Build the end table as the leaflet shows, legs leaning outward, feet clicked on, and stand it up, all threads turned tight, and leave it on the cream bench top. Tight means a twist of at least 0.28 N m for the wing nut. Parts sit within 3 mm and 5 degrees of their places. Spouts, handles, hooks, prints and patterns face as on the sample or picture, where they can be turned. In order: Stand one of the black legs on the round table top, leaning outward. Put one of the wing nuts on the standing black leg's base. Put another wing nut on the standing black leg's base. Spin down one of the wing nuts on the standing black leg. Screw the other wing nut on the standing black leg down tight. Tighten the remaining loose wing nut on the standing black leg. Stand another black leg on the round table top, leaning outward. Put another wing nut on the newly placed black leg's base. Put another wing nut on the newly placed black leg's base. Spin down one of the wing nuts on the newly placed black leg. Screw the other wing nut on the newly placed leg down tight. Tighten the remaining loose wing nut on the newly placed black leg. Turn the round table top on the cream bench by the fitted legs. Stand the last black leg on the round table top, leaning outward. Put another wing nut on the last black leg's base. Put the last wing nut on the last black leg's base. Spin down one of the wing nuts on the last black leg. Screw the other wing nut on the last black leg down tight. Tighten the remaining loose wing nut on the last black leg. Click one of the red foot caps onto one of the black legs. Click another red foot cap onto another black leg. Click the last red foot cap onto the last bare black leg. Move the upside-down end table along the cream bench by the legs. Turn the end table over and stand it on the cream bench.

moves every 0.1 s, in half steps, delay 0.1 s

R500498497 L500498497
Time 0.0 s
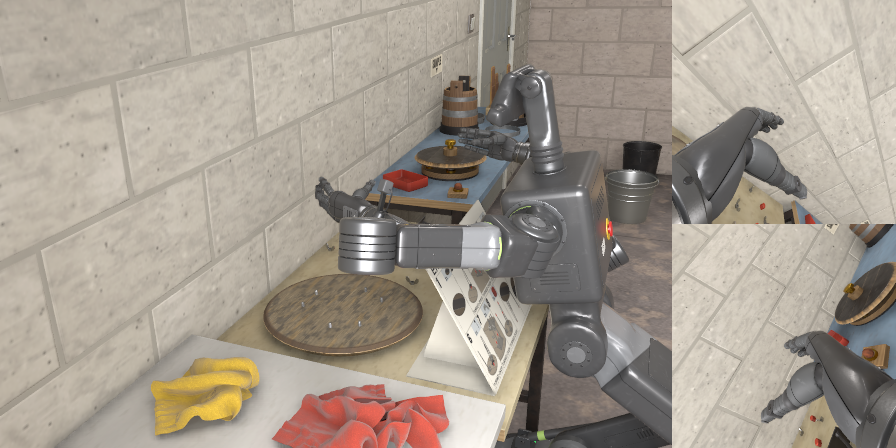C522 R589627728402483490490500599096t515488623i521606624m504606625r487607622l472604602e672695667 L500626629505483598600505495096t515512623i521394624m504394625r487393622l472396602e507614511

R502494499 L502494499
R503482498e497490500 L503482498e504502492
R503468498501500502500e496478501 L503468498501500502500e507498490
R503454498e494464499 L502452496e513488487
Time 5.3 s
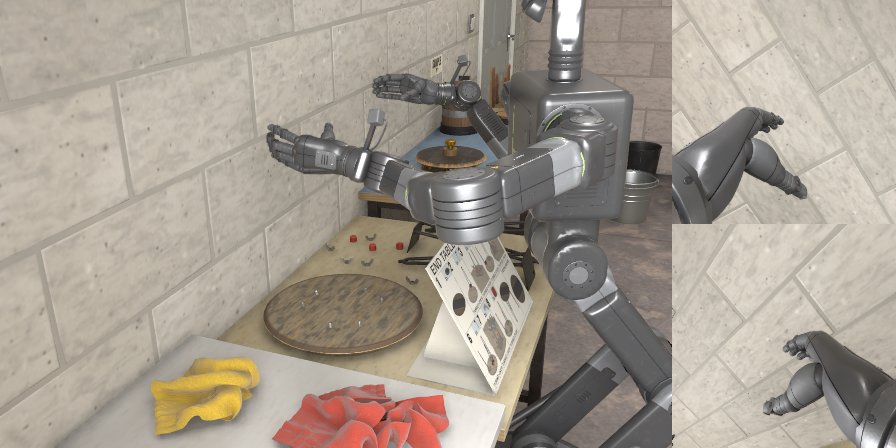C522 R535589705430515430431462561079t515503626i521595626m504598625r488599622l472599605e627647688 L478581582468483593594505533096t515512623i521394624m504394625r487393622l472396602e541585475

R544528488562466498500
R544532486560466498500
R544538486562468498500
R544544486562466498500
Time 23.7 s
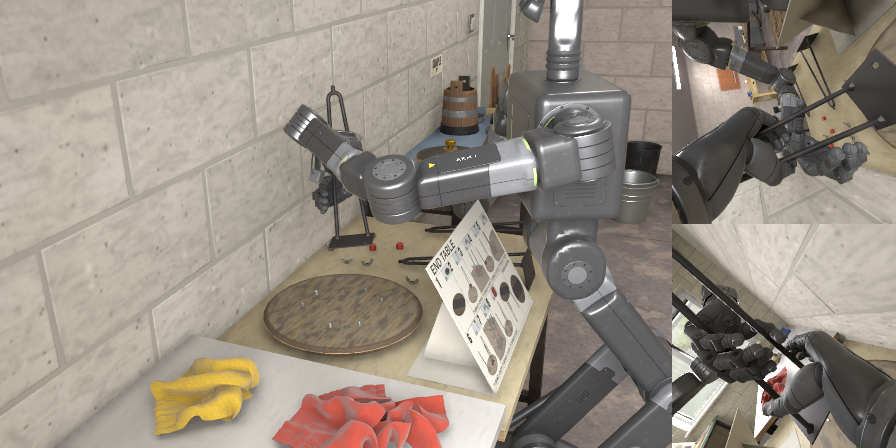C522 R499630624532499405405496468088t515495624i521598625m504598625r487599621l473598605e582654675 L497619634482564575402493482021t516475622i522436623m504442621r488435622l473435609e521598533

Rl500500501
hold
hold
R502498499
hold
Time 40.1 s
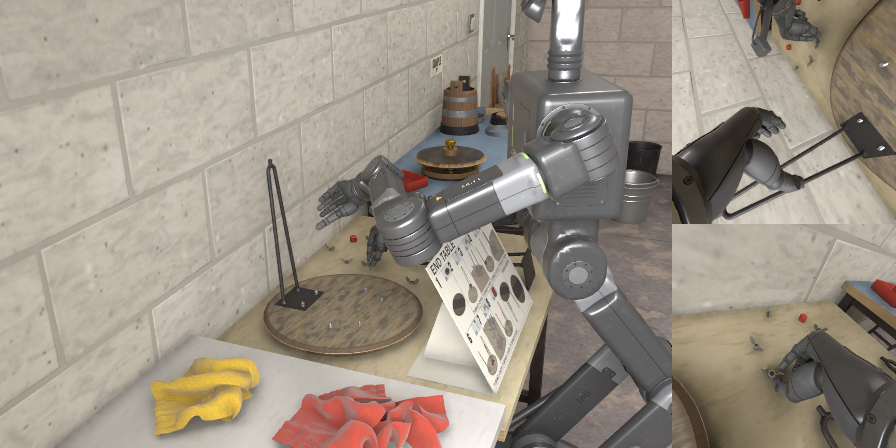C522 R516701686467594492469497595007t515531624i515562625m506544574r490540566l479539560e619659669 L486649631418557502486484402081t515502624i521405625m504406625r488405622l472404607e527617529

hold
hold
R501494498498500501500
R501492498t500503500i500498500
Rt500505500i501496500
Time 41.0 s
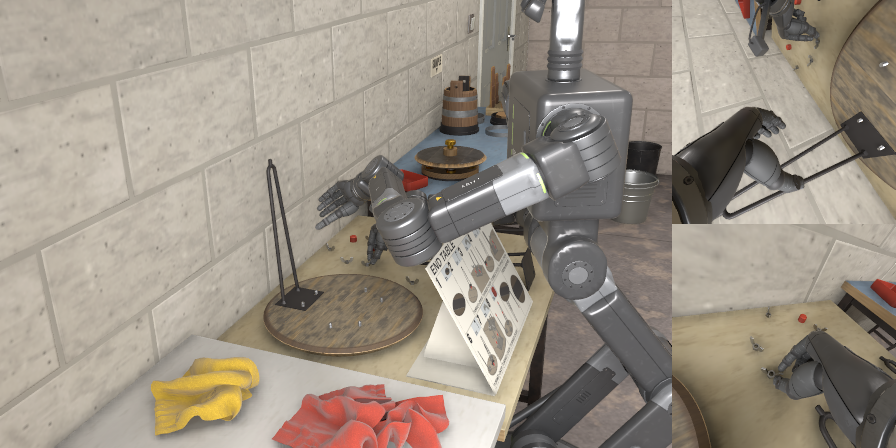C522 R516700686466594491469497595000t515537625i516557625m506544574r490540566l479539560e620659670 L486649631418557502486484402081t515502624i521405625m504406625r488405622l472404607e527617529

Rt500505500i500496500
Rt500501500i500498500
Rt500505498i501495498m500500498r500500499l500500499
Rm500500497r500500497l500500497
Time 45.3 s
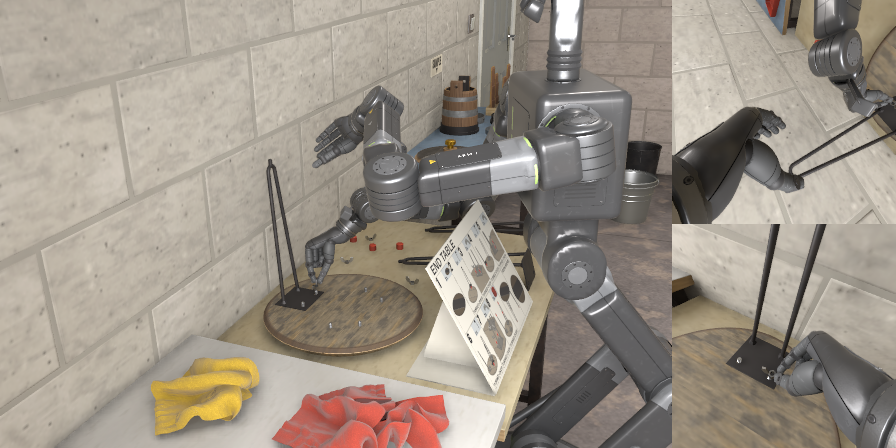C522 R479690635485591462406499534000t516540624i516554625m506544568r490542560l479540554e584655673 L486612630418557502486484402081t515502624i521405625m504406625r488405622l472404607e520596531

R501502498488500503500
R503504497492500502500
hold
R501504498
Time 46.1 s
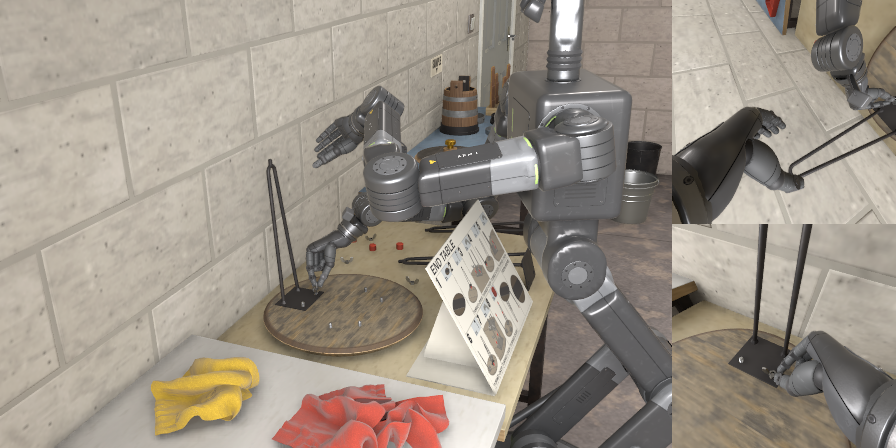C522 R480692635484589457406499534000t516540624i516554625m506544568r490542560l479540554e585656673 L486612630418557502486484402081t515502624i521405625m504406625r488405622l472404607e520596531

R501504498
hold
hold
Rt501506499
hold
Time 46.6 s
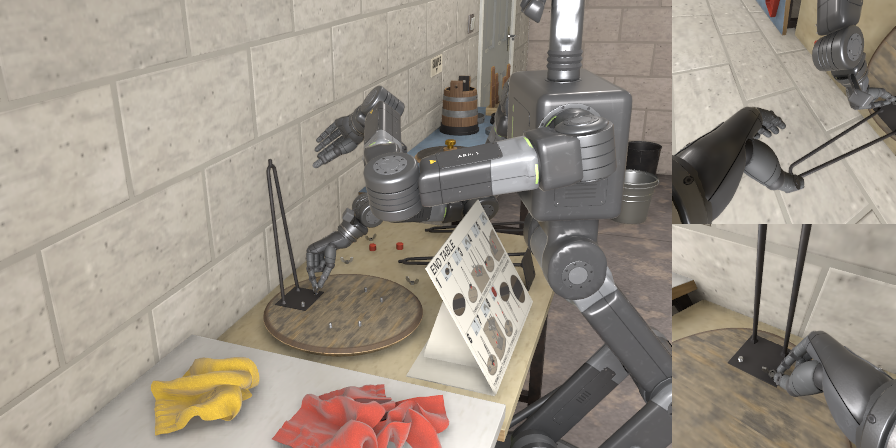C522 R480692635484589457406499534000t516540625i516554625m506544568r490542560l479540554e585656673 L486612630418557502486484402081t515502624i521405625m504406625r488405622l472404607e520596531

R501498498
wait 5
Rt501506498i501495499
Rt500503499i500498499
Rt500499500i500500499
Ri500501500
Rt500498500i500502500
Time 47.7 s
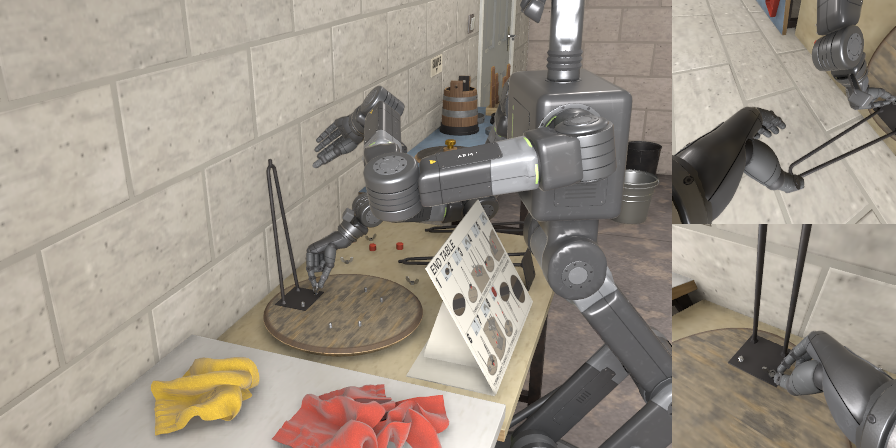C522 R480693635484589457406499534000t515539625i516556626m506544568r490542560l479540554e585656673 L486612630418557502486484402081t515502624i521405625m504406625r488405622l472404607e520596531

Rt501498500i500502500
Rt500497500i499503500
Rt500492500i499507500m500500502r500500502l500500502
Ri499505500r500498503
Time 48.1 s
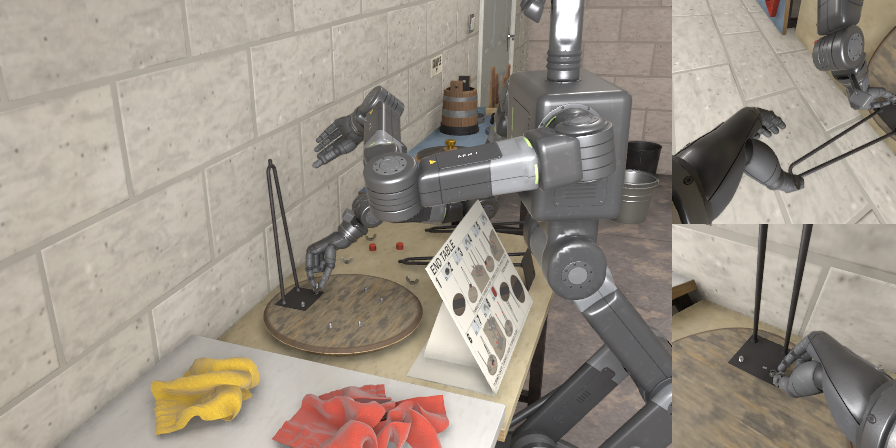C522 R480693635484589457406499534004t516533625i516560625m506544569r490541561l478540555e585656673 L486612630418557502486484402081t515502624i521405625m504406625r488405622l472404607e520596531

Rt500496499m500501503r500499504l500500503
Rm500500502r500499503
Ri500501500m500500502l500500502
Rt499500500m500500502r500500502
Rm500500502l500499501
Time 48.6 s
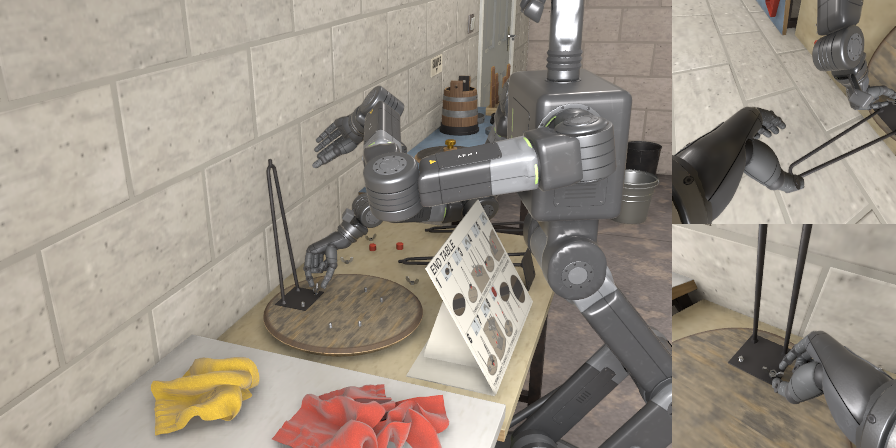C522 R480693635484589457406499534008t515531624i515563625m506544573r490540566l478540559e585656673 L486612630418557502486484402081t515502624i521405625m504406625r488405622l472404607e520596531

R501496498l501499501
R501490498m500500501
R501482498502500499500m500500501
R500472500508500500500
R500464500514500498500
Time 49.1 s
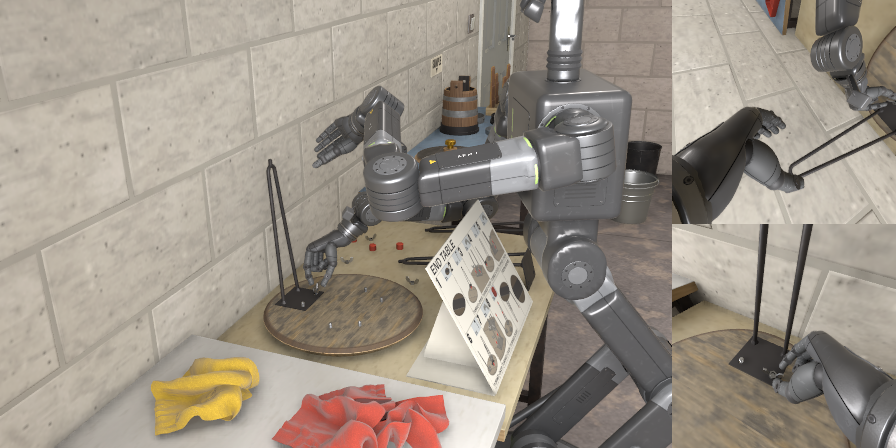C522 R479689635484590459406499534008t515531624i515563625m507544574r490540566l479539559e585656673 L486612630418557502486484402081t515502624i521405625m504406625r488405622l472404607e520596531

R499462498516500498500
R499464498517500495500
R499474498514500496500
hold
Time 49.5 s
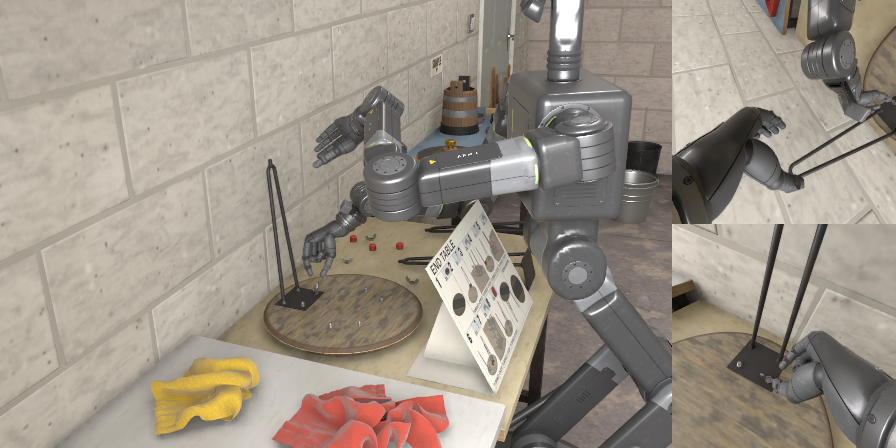C522 R479684635486594468406497534008t515531624i515563625m507544574r490540566l479539559e581655673 L486612630418557502486484402081t515502624i521405625m504406625r488405622l472404607e520596531

hold
hold
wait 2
Re495488520
R501496498e484472548
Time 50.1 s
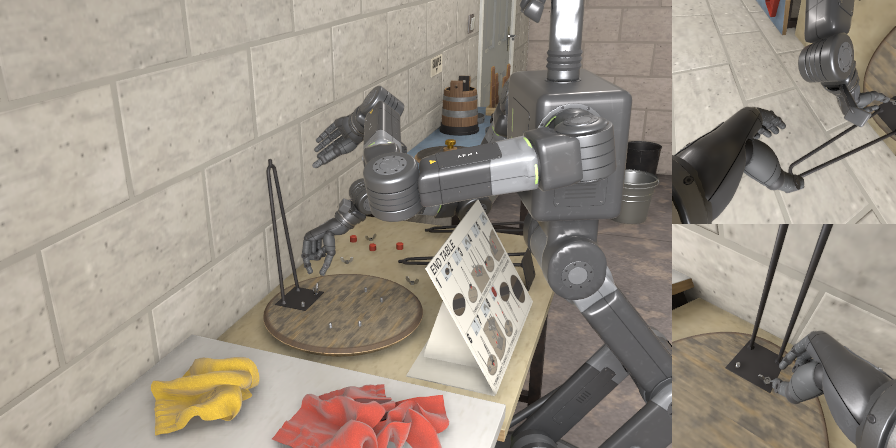C522 R479684635486594468406497534008t515531624i515563625m507544574r490540566l479539559e581654674 L486612630418557502486484402081t515502624i521405625m504406625r488405622l472404607e520596531

Re475456567
Re472448570
Re470444564
Re468444558
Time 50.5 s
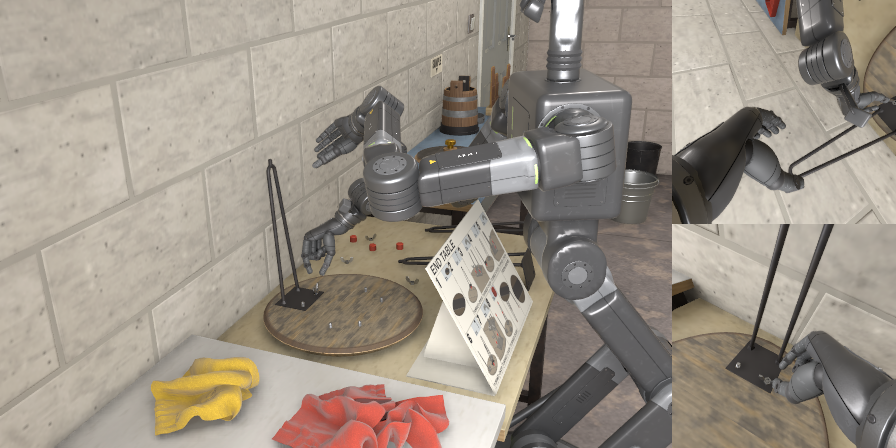C522 R479684635486594469406497534008t515531624i515563625m507544574r490540566l479539559e575645686 L486612631418557502486484402081t515502624i521405625m504406625r488405622l472404607e520596531

Re467442553
Re467440544
Re467438538
Re465440532
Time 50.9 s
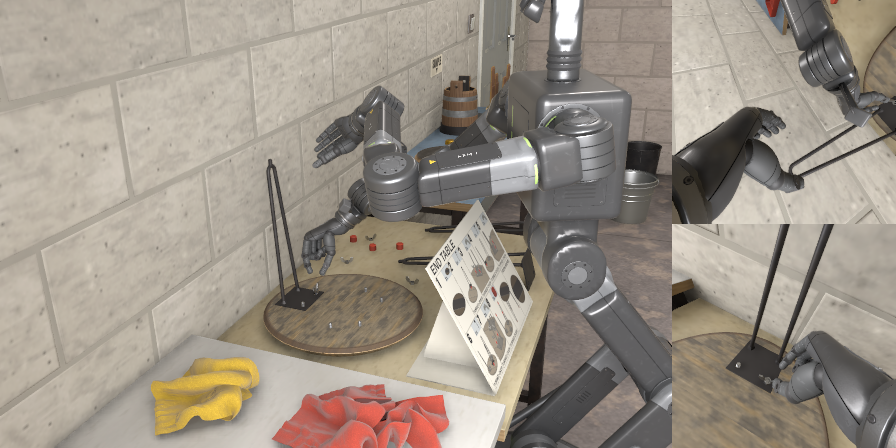C522 R479684635486594468406497534008t515531624i515563625m507544574r490540566l479539559e569634694 L486612630418557502486484402081t515502624i521405625m504406625r488405622l472404607e520596531

R502498499e464440528
Re465442524
Re466440520
Re466442513
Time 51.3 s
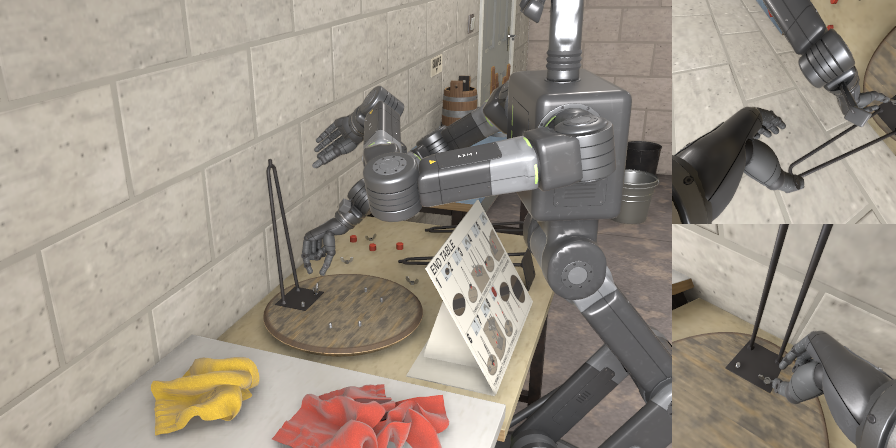C522 R479684635486594468406497534008t515531624i515563625m507544574r490540566l479539559e562623699 L486612630418557502486484402081t515502624i521405625m504406625r488405622l472404607e520596531

Re465442510
Re467442507
Re466442503
Re471452500
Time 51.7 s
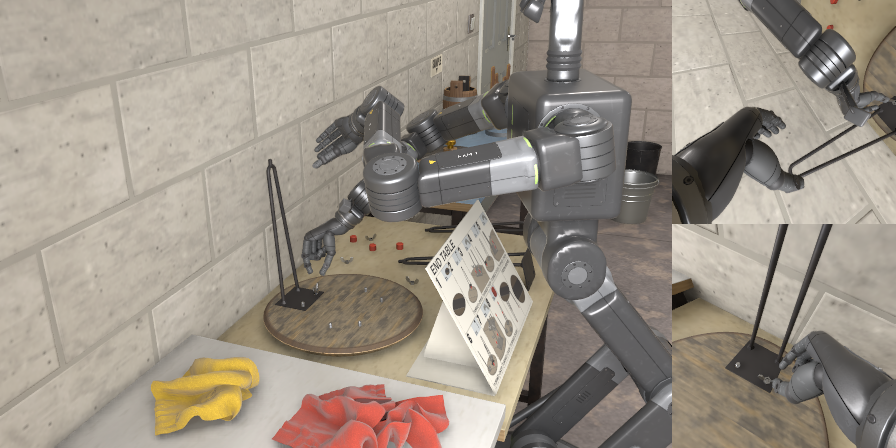C522 R479684635486594468406497534008t515531624i515563625m507544574r490540566l479539559e556612700 L486612630418557502486484402081t515502624i521405625m504406625r488405622l472404607e520596531

hold
hold
hold
R502494501501500502500
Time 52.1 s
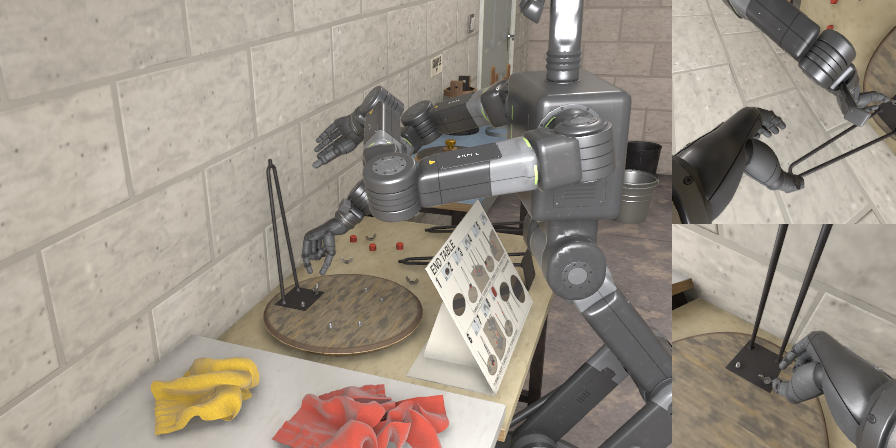C522 R479684635486594468406498534008t515531624i515563625m507544574r490540566l479539559e554609700 L486612630418557502486484402081t515502624i521405625m504406625r488405622l472404607e520596531

R506484515497506511500
R511472532492516523500
R516458552485524535500
R519448563481530543500e574514544
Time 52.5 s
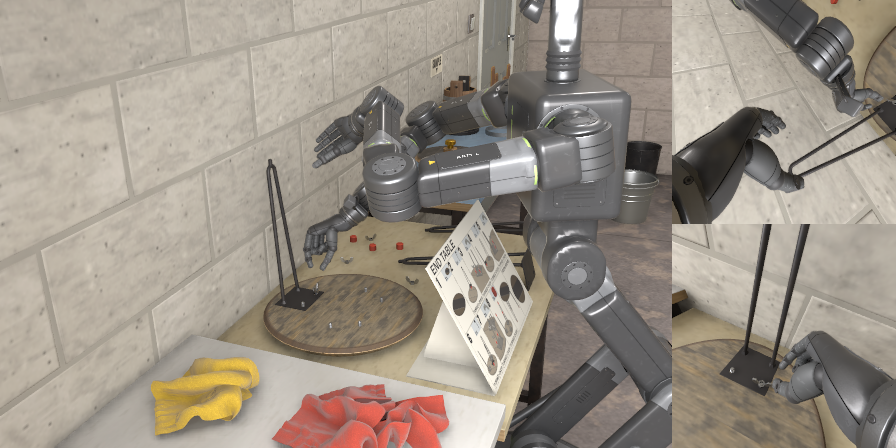C522 R480678642468588465411485544008t515531624i515563625m507544574r490540566l479539559e561611705 L486612630418557502486484402081t515502624i521405625m504406625r488405622l472404607e520596531

R520444571480536547500e575512540
R520444573478540550500e569514531
R520450573478544548500
R520454573475548544500
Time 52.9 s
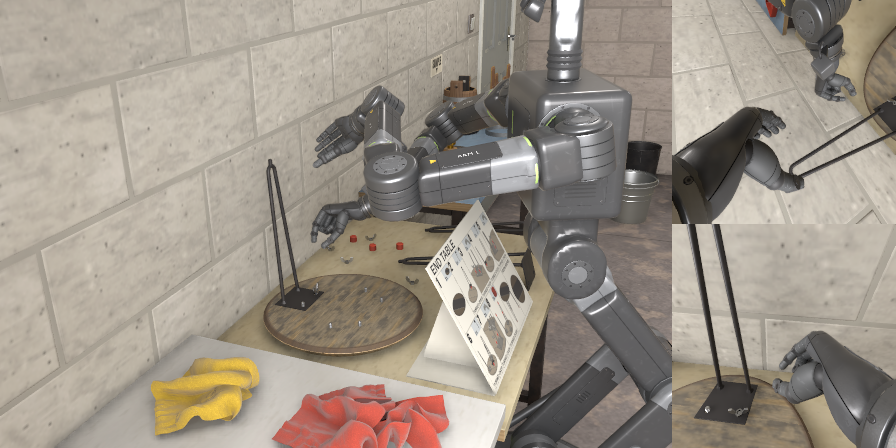C522 R482669655438571466430470565008t515531624i515563625m507544574r490540566l479539559e574613712 L486612630418557502486484402081t515502624i521405625m504406625r488405622l472404607e520596531

R518462572473552538500
R515472570474556532500
R514484567474558526500e515540486
R514492565472560518500e518556476
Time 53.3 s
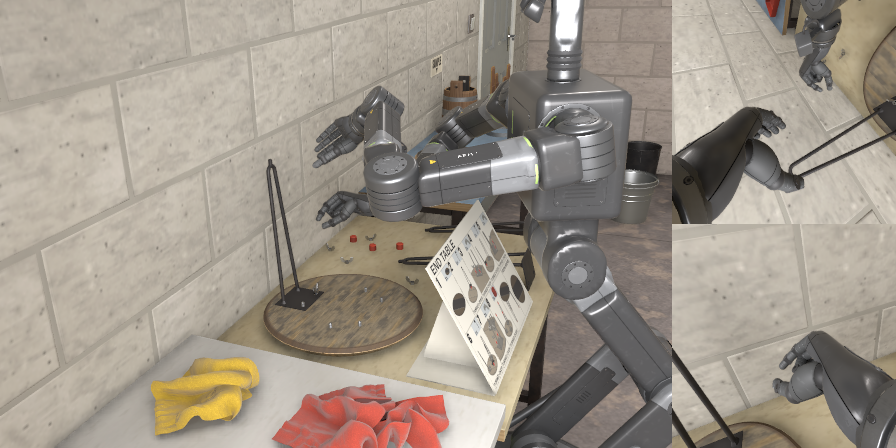C522 R484662669415550482464472589008t515531624i515563625m507544574r490540566l479539559e579618711 L486612630418557502486484402081t515502624i521405625m504406625r488405622l472404607e520596531

R513504561472562510500e522568467
R513512561472564504500e521576457
R510520559474564497500e516580446
R510526559475562492500e512582437
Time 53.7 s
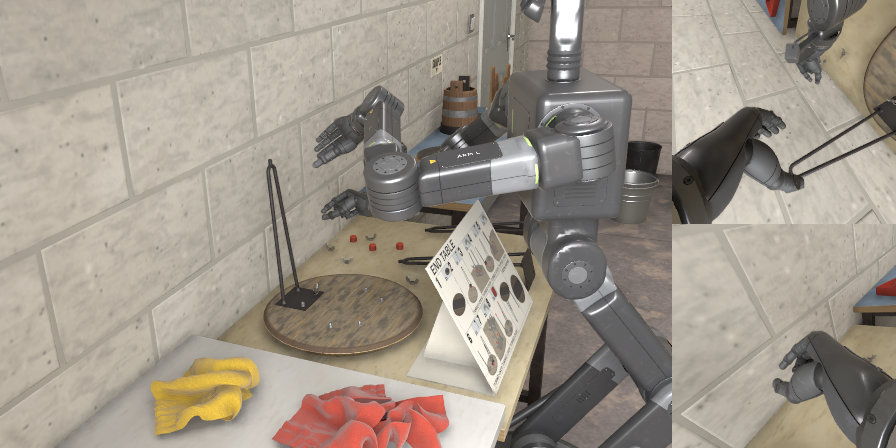C522 R486665684412547513509491599008t515531624i515563625m507544574r490540566l479539559e583632704 L486612630418557502486484402081t515502624i521405625m504406625r488405622l472404607e520596531

R508530558477562485500e502580425
R505536557478560481500e489574416
R503540557477560477500e474566405
R503546557476560473500e462554400
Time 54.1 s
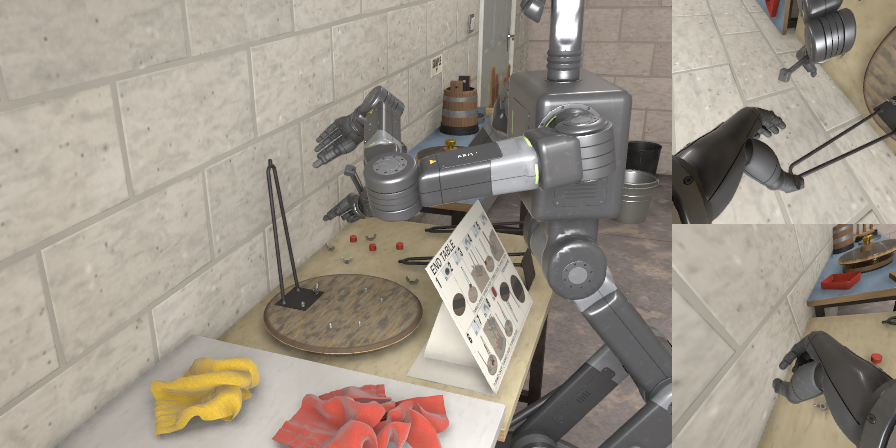C522 R488672695426558534542501591008t515531624i515563625m507544574r490540566l479539559e582646689 L486612630418557502486484402081t515502624i521405625m504406625r488405622l472404607e520596531

R503548557478558471500e445538397
R502552553478556471500e432520403
R502560545481548476500e431506413
R501564535486536481500e439494436
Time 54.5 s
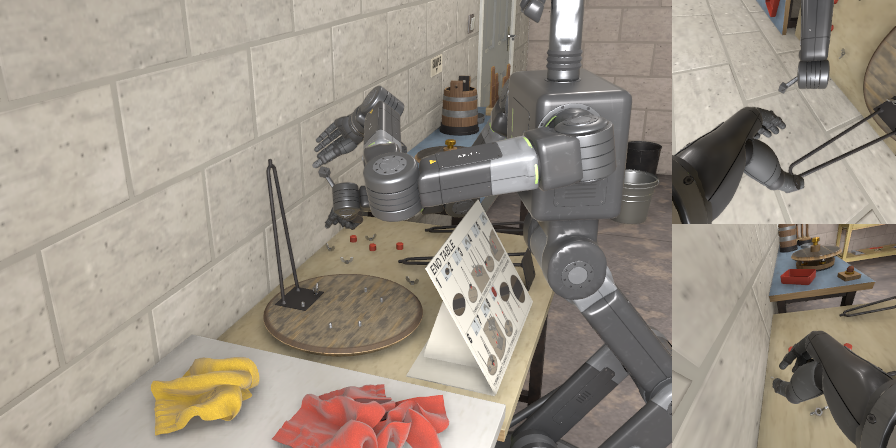C522 R490685707456577546574502567008t515531624i515563625m507544574r490540566l479539559e570651670 L486612630418557502486484402081t515502624i521405625m504406625r488405622l472404607e520596531

R500558521493520489500
R498542509497510497500
R501522502
hold
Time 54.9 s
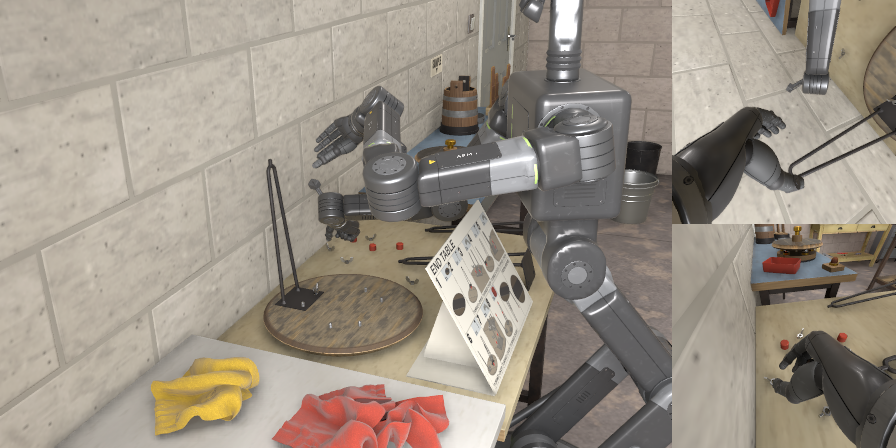C522 R490693709462580547579501561008t515531624i515563625m507544574r490540566l479539559e565650665 L486612630418557502486484402081t515502624i521405625m504406625r488405622l472404607e520596531

hold
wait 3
R502502499
R502506499
R502510499
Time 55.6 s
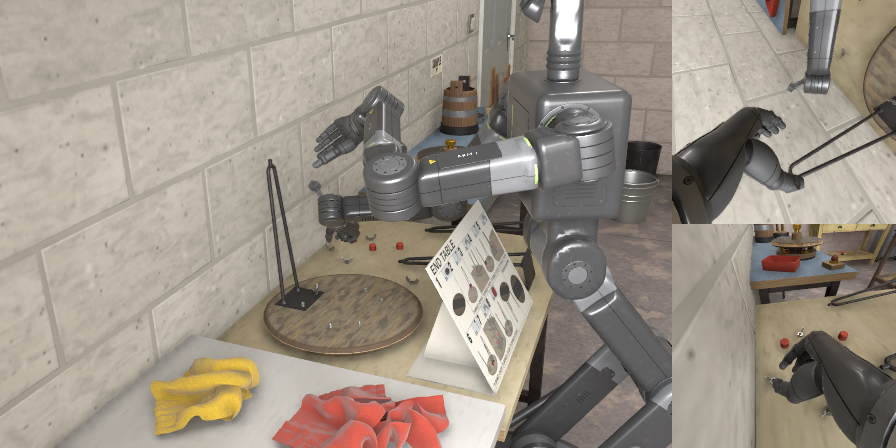C522 R490694709462580547579501562008t515531624i515563625m507544574r490540566l479539559e565650665 L486612630418557502486484402081t515502624i521405625m504406625r488405622l472404607e520596531

R502510499
R502508499
R501508498
R501510498
